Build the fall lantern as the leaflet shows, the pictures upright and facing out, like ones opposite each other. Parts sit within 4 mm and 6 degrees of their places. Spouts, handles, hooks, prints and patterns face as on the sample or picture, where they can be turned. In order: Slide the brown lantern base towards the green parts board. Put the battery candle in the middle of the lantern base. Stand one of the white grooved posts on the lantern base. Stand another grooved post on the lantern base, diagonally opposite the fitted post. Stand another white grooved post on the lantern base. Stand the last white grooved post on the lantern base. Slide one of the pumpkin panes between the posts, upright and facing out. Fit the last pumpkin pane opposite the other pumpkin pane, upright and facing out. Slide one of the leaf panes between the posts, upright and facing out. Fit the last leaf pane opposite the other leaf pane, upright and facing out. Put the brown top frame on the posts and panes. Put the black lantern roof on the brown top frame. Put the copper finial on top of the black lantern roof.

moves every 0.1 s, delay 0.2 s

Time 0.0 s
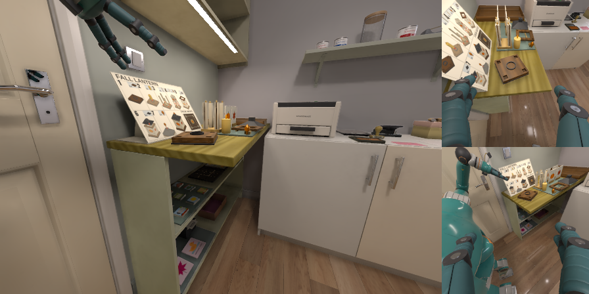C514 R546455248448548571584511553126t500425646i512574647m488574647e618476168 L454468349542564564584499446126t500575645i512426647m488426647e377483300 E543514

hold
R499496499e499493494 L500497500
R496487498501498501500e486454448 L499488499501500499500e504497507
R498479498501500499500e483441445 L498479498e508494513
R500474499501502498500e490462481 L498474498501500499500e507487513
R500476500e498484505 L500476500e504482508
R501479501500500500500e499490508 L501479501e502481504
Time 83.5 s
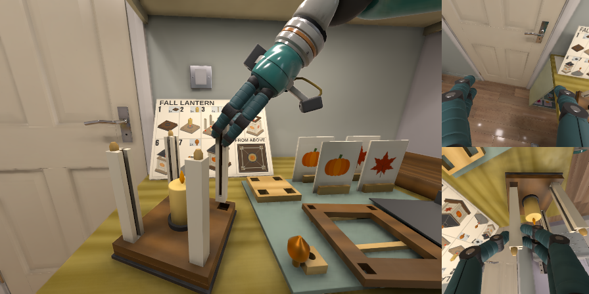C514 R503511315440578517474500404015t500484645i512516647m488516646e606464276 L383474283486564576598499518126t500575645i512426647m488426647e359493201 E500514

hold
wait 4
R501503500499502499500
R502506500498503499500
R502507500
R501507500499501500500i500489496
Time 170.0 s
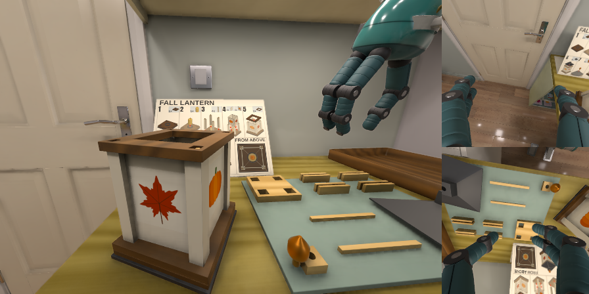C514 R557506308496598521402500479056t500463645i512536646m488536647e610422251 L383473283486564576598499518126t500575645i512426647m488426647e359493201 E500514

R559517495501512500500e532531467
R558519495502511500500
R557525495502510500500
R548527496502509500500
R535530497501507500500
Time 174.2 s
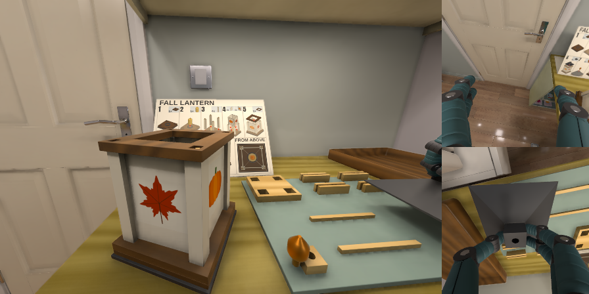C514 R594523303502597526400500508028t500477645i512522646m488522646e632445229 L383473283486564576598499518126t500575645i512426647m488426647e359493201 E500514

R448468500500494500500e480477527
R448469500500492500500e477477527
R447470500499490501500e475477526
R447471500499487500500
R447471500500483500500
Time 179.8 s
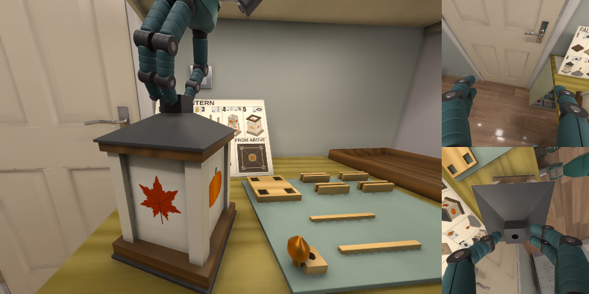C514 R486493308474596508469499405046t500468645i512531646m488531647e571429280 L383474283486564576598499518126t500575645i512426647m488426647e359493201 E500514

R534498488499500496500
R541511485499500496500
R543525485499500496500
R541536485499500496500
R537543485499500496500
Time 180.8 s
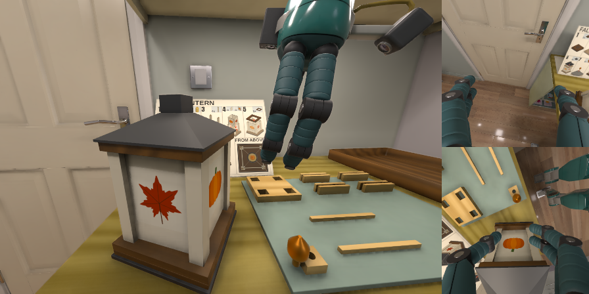C514 R520513293486599505469500405046t500468645i512531646m488531647e597434273 L383474283486564576598499518126t500575645i512426647m488426647e359493201 E500514

R509533496
R504521498e496508505
R501512500
R500505500
R500502500
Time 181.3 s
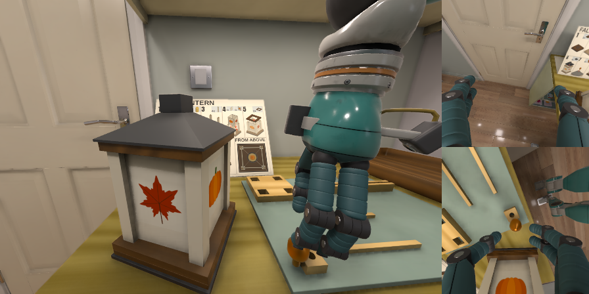C514 R527534289489599503470499405046t500468645i512531646m488531647e599443275 L383473283486564576598499518126t500575645i512426647m488426647e359493201 E500514

hold
hold
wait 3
R499503501t500504500i500495500m500495500
R499507501
R499512500t500504500m500495500
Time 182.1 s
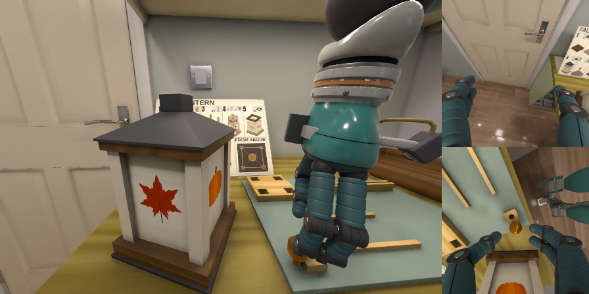C514 R527535289489599503470500405046t500468645i512531646m488531647e599443276 L383473283486564576598499518126t500575645i512426647m488426647e359493201 E500514

R499514500t500504500i500495500m500495500
R500513500t500504500i500496500m500495500
R500510500t500504500i500495500m500495500
Rt500504500i500496500m500495500
R500501500t500504500i500496500m500495500
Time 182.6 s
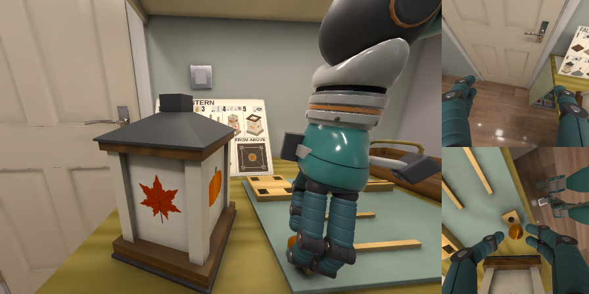C514 R526541289489599503470499405034t500474645i512524646m488524647e598447278 L383473283486564576598499518126t500575645i512426647m488426647e359493201 E500514

Rt500504500i500496500m500495500
Rt500504500i500496500m500495500
Rt500504500i500496500m500495500
Rt500501500i500496500m500498500
Rt500499500i500495500m500500499
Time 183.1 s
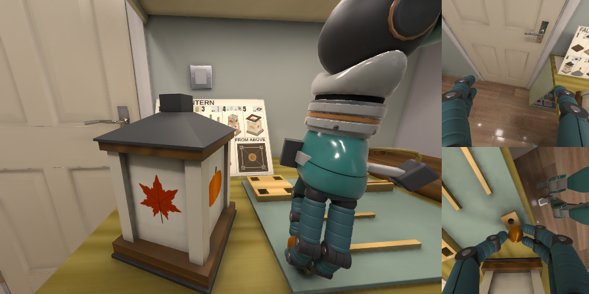C514 R526542289489599503470500405022t500479645i512519646m488517647e597448278 L383473283486564576598499518126t500575645i512426647m488426647e359493201 E500514

Rt500502499i500499499m500497499
Rt500509497i500496498m500493498
Rt500511497i500496498
R500498500t500511497i500494498m500492498
R500493500i500493498m500491497
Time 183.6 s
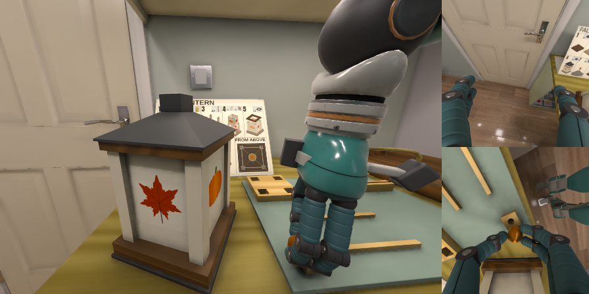C514 R526542289489599503470500405019t500479645i512516646m488516646e597448278 L383473283486564576598499518126t500575645i512426647m488426647e359493201 E500514

R500488500
R499480500
R497471500
R492459502e498476491
R488450505e493472491
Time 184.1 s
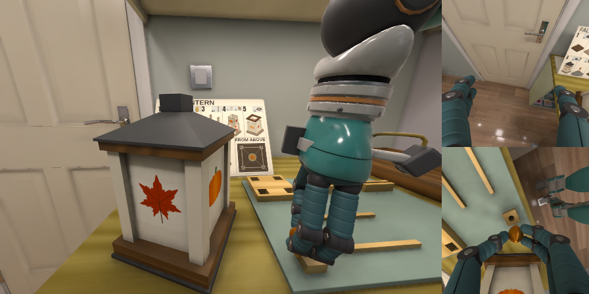C514 R526539289489599503470500405018t500481645i512516646m488516647e598445277 L383473283486564576598499518126t500575645i512426647m488426647e359493201 E500514

R483446507
R480446508t500510496m500490496
R476445509t500511496i500492497m500489496
R474447510499500500500t500512495i500491497
R471449510t500513495i500490497m500488496
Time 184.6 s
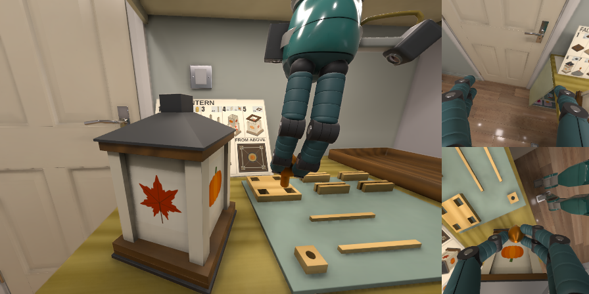C514 R519511293489599503470500405018t500481645i512516646m488516647e595432273 L383473283486564576598499518126t500575645i512426647m488426647e359493201 E500514

R468452512t500514494i500490496m500487495
R463456513e463482502
R461462514500500501500
R462475514
R466489514t500509497i500494498m500491497
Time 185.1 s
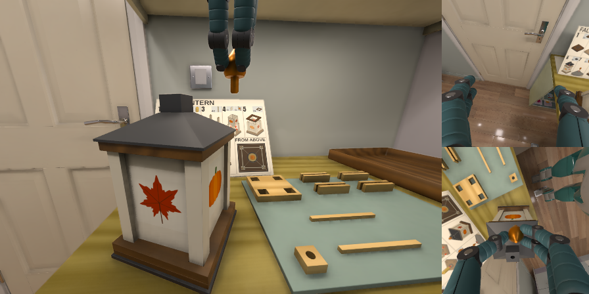C514 R503484300490599503469499405017t500482645i512516646m488515647e579422274 L383473283486564576598499518126t500575645i512426647m488426647e359493201 E500514

R473502512
R480511510500501500500
R489514506
R496512502
R500507500
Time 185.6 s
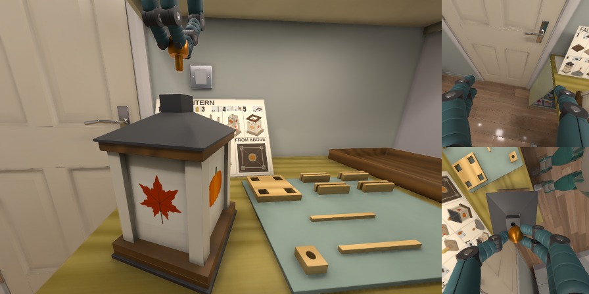C514 R487479306489599502469499405017t500481645i512516646m488515647e562422278 L383473283486564576598499518126t500575645i512426647m488426647e359493201 E500514

R500504500
R500502501500500501500
R500501500
hold
hold
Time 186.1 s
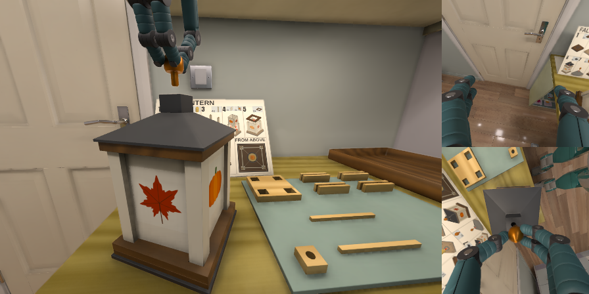C514 R485483308489599503469499405017t500481645i512516646m488515647e561424279 L383473283486564576598499518126t500575645i512426647m488426647e359493201 E500514

hold
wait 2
R500502502
R500505504501500499500
R500506503
R499506501
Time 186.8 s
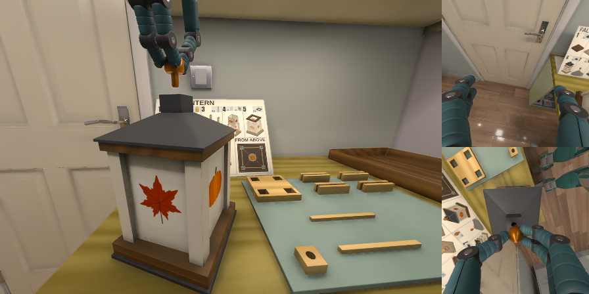C514 R485484308489599503469499405017t500481645i512516646m488515647e561424279 L383473283486564576598499518126t500575645i512426647m488426647e359493201 E500514

R500506500
R500505500
R500503500
R500502500
Rt500510496i500493498m500490496
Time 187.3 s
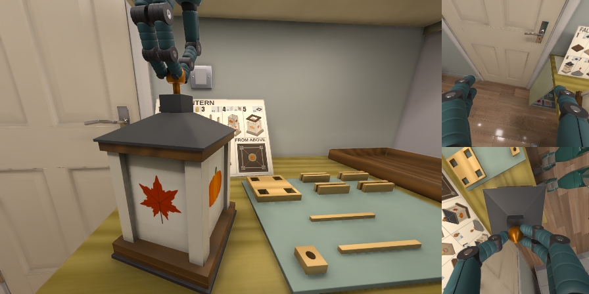C514 R485487309489599503469500405017t500481645i512516646m488515647e561425280 L383473283486564576598499518126t500575645i512426647m488426647e359493201 E500514

Rt500512496i500492498m500488496
Rt500513495i500491497m500487495
Rt500514495i500490497
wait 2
R500504500t500521491i500485494m500481492
R500507500t500526487i500481492m500477489
R500508500t500527487i500480492
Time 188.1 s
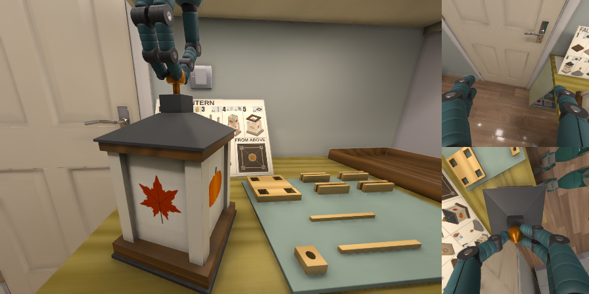C514 R485487309489599503469500405017t500481645i512516646m488515646e561425280 L383473283486564576598499518126t500575645i512426647m488426647e359493201 E500514

R500509500m500477489
R500510501t500526487i500480492
R500511501500500500500
R500511500
R500510500
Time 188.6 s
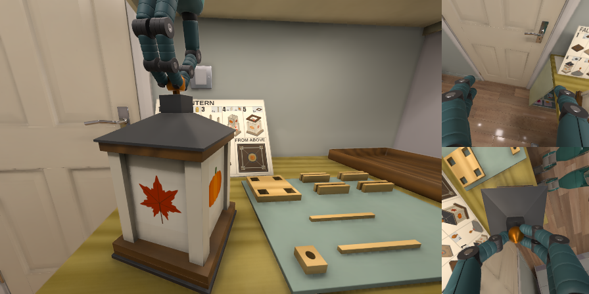C514 R485490309489599504469500405015t500482645i512515646m488515646e561426280 L383474283486564576598499518126t500575645i512426647m488426647e359493201 E500514

R500510501
R500512501
Ri500480491m500478491
hold
hold
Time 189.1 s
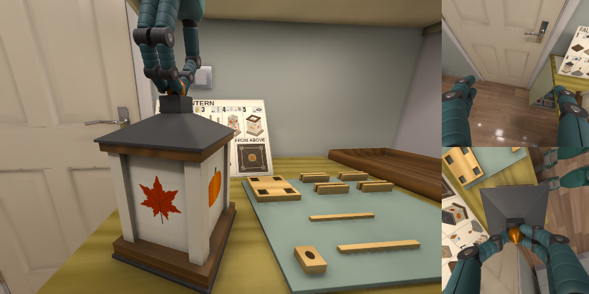C514 R485491309488599504469500405015t500482644i512515646m488514646e561427281 L383474283486564576598499518126t500575645i512426647m488426647e359493201 E500514

hold
R501506499
R501502499
R501501499
hold
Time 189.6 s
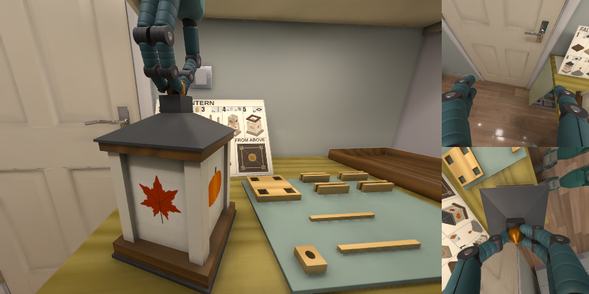C514 R485491309488599504469500405015t500482644i512515645m488515646e561427281 L383474283486564576598499518126t500575645i512426647m488426647e359493201 E500514

hold
R501502499
hold
hold
hold
Rt500514495i500489497m500488496
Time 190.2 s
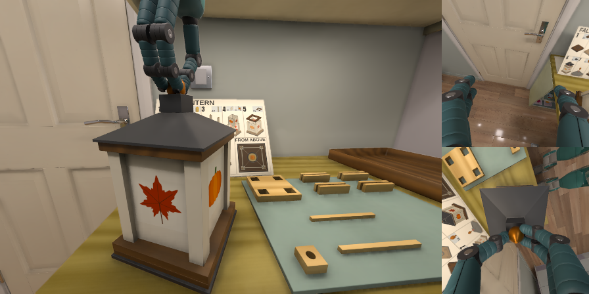C514 R485491308489599504469500405017t500481645i512516646m488515647e561427280 L383473283486564576598499518126t500575645i512426647m488426647e359493201 E500514

Rt500501500i500499500m500499500
Rt500499500i500501500m500501500
R501502500t500498500i500503500m500503500
Rt500497500i500504500m500504500
Rt500492500i500509500m500511500
Rt500486500i500516500m500517499
Rt500490500i500518500m500512499
Ri500510500m500507500
Ri500502500
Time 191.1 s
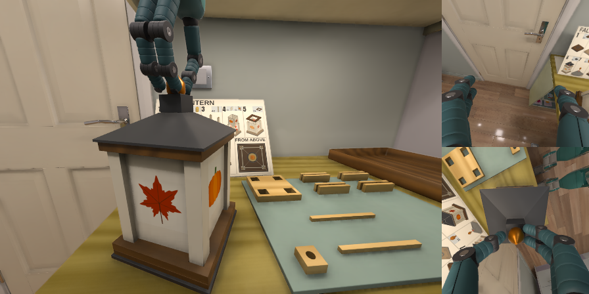C514 R486491308489599504469500405034t500473645i512524646m488525647e562427281 L383473283486564576598499518126t500575645i512426647m488426647e359493201 E500514

R500497500
R500491500
R501483498501500501500i500499501m500499500
R504477494502500501500
R512475486504500502500
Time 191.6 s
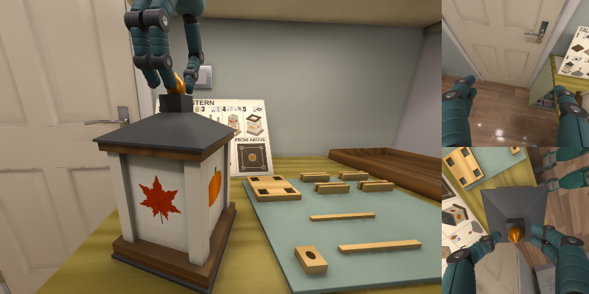C514 R486490308489599504469500405048t500467645i512532646m488532647e561426280 L383473283486564576598499518126t500575645i512426647m488426647e359493201 E500514

R523476475509500505500
R530481468512501506500e548478474
R532488466512501506500e548483471
R526494472509500505500e538489475
R518500482505500503500
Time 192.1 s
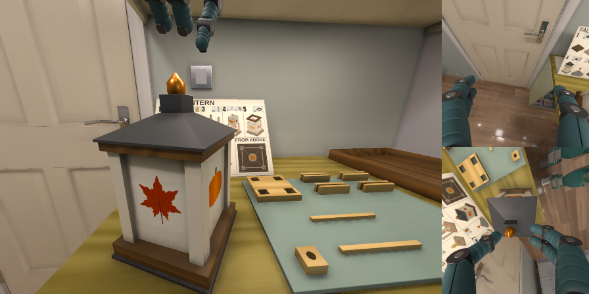C514 R494478298483597516468510406047t500467645i512532647m488532647e576418271 L382474283486564576598499518126t500575645i512426647m488426647e359493201 E500514

R509497490
R503500496
hold
hold
R500500500500500500500
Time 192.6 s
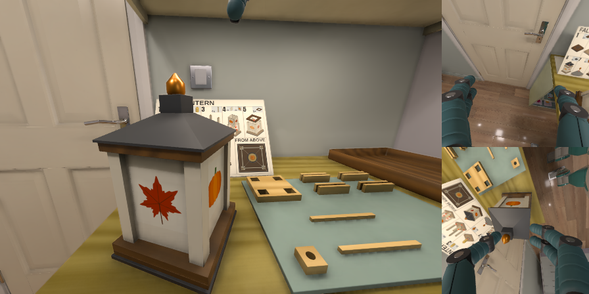C514 R502475289478594526467518407047t500467645i512532647m488532647e588414263 L383474283486564576598499518126t500575645i512426647m488426647e359493201 E500514

hold
hold
hold
hold
hold
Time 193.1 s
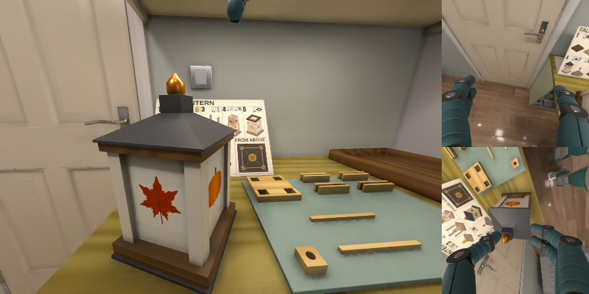C514 R502475289478594526467518407047t500467645i512532647m488532647e588415263 L383474283486564576598499518126t500575645i512426647m488426647e359493201 E500514

hold
hold
hold
hold
hold
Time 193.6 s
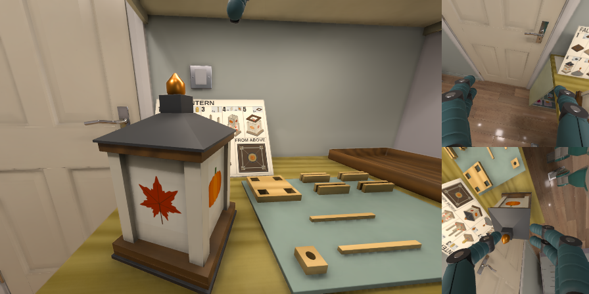C514 R502475289478594526467518407047t500467645i512532647m488532647e588415263 L383474283486564576598499518126t500575645i512426647m488426647e359493201 E500514

done
